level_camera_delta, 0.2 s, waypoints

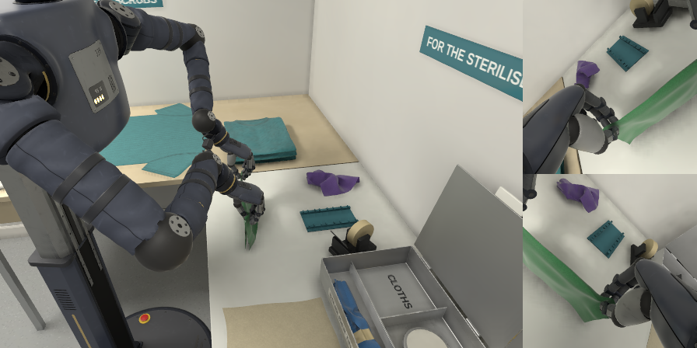R -42 647 752, 0 100 -1, 95 0 30, 0, tips 16 39 124, 21 52 126, 4 52 125, -13 47 122, -27 50 110. L -74 644 949, 0 100 0, -100 0 -3, 1, tips 15 -41 122, 21 -55 124, 4 -57 124, -13 -53 122, -28 -55 109. Base. Camera 1611, -1 56 83, 100 1 0

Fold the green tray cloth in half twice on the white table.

R494503499500500500500t501506498i500496498m500499499r500500500l500501500 L496501500500500500499t500498499i500501499m500500500l500500500 B500500500
